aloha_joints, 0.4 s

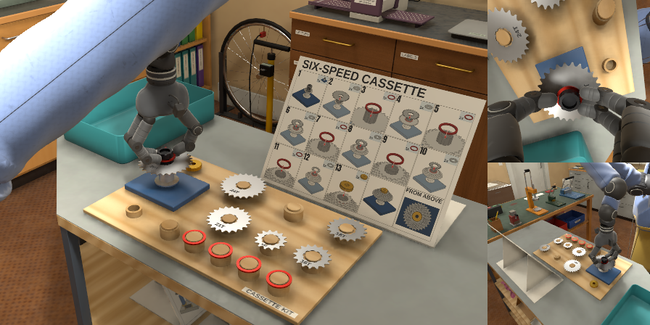R joints -41 137 36 113 -60 24 18, 705 -355 96, 1 2 -100, -67 74 0, 33, tips 0 -29 158, 15 26 159, -15 26 160. Torso joints 574. Base. Camera -315 -760 691, 85 19 -49, 23 -97 1
[-0.721, 2.388, 0.627, 1.979, -1.056, 0.413, 0.321, 0.22, 0.000, -0.029, 0.158, 0.015, 0.026, 0.159, -0.015, 0.026, 0.160, 0.574, 0.000, 0.000, 0.000]

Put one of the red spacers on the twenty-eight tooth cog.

[-0.731, 2.387, 0.624, 1.983, -1.047, 0.401, 0.324, 0.20, 0.000, -0.028, 0.158, 0.015, 0.025, 0.159, -0.015, 0.025, 0.160, 0.574, 0.000, 0.000, 0.000]
